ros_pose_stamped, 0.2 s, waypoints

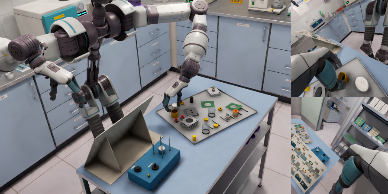R 447 -499 465, -1 1 -100, 94 35 0, 119, tips 21 -14 152, 30 130 154, 6 130 155. L 455 151 74, 0 0 -100, 25 97 0, 53, tips 21 -21 153, 34 -95 155, 9 -95 154. Base. Camera 1390 -997 1075, -60 60 -53, 74 67 -8
right_pose: {position: {x: 0.4470, y: -0.4988, z: 0.4650}, orientation: {x: -0.570, y: -0.821, z: -0.002, w: 0.005}}
right_gripper: {position: 0.1190}
right_thumb: {thumb_x: 0.0213, thumb_y: -0.0136, thumb_z: 0.1519}
right_index: {index_x: 0.0299, index_y: 0.1296, index_z: 0.1536}
right_middle: {middle_x: 0.0058, middle_y: 0.1303, middle_z: 0.1545}
left_pose: {position: {x: 0.4551, y: 0.1508, z: 0.0743}, orientation: {x: -0.128, y: -0.992, z: -0.001, w: 0.000}}
left_gripper: {position: 0.0532}
left_thumb: {thumb_x: 0.0214, thumb_y: -0.0211, thumb_z: 0.1531}
left_index: {index_x: 0.0337, index_y: -0.0947, index_z: 0.1548}
left_middle: {middle_x: 0.0087, middle_y: -0.0947, middle_z: 0.1544}
base: {forward: 0.0000, left: 0.0000, turn_left: 0.000}

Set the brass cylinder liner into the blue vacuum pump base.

right_pose: {position: {x: 0.4476, y: -0.4989, z: 0.4657}, orientation: {x: -0.570, y: -0.821, z: -0.002, w: 0.005}}
right_thumb: {thumb_x: 0.0212, thumb_y: -0.0135, thumb_z: 0.1519}
right_index: {index_x: 0.0300, index_y: 0.1295, index_z: 0.1536}
right_middle: {middle_x: 0.0057, middle_y: 0.1302, middle_z: 0.1545}
left_pose: {position: {x: 0.4644, y: 0.1524, z: 0.0699}, orientation: {x: -0.128, y: -0.992, z: -0.002, w: 0.000}}
left_gripper: {position: 0.0538}
left_thumb: {thumb_x: 0.0216, thumb_y: -0.0202, thumb_z: 0.1533}
left_index: {index_x: 0.0337, index_y: -0.0949, index_z: 0.1548}
left_middle: {middle_x: 0.0087, middle_y: -0.0949, middle_z: 0.1545}
base: {forward: 0.0001, left: 0.0006, turn_left: 0.000}
